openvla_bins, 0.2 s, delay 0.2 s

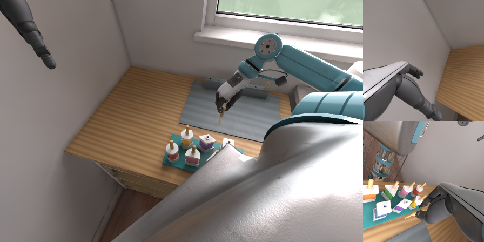R 152 -43 567, -1 59 81, -92 32 -24, 0, tips 15 36 124, 16 58 125, 7 45 63. L -266 -138 299, 0 59 81, 64 62 -45, 96, tips 15 12 123, 21 -106 124, 4 -106 125. Base. Head -40 54. Camera 659, 0 -59 -81

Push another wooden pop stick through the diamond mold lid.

117 141 126 128 114 109 0 128 128 128 128 128 128 128 128 128 128 128 128 128 128 128 255 128 128 128 128 128 128 128 128 128 128 128 128 128 128
